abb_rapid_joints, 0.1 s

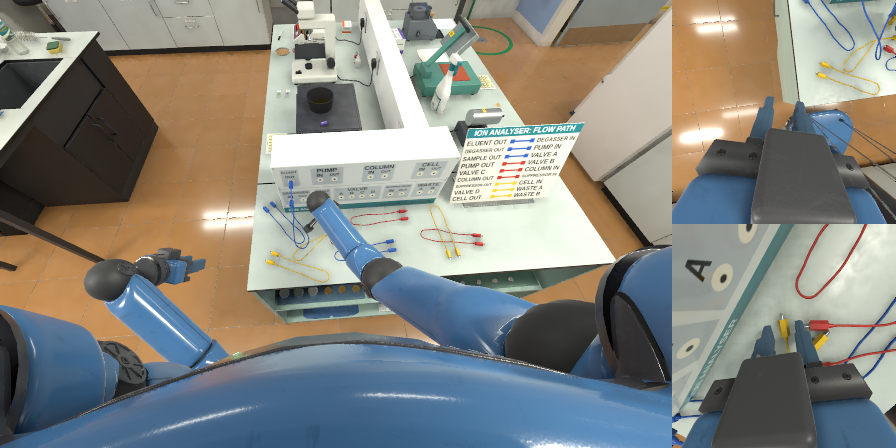R joints -26 28 54 -21 -76 76, 596 -47 833, 26 -27 -93, -71 -70 0, 31. L joints 43 -9 135 27 -109 -47, 377 359 1027, 47 -14 -87, -29 -96 0, 30. Torso joints 761. Base. Camera 97 -5 1670, 50 -4 -87, -8 -100 0
T_ROB_R: MoveAbsJ [-26.5,28.2,53.5,-21.4,-75.9,76.1], vmax, fine, tool0;
T_ROB_R: g_MoveTo 31.1;
T_ROB_L: MoveAbsJ [42.6,-8.6,135.3,26.8,-108.5,-46.9], vmax, fine, tool0;
T_ROB_L: g_MoveTo 29.5;
Set_torso [760.9];
Set_base [0.0,0.0,0.0];

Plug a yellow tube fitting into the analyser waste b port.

T_ROB_R: MoveAbsJ [-26.5,29.0,49.8,-21.6,-73.0,77.2], vmax, fine, tool0;
T_ROB_L: MoveAbsJ [42.6,-8.6,135.4,26.8,-108.5,-46.9], vmax, fine, tool0;
Set_base [-0.2,-0.1,0.0];
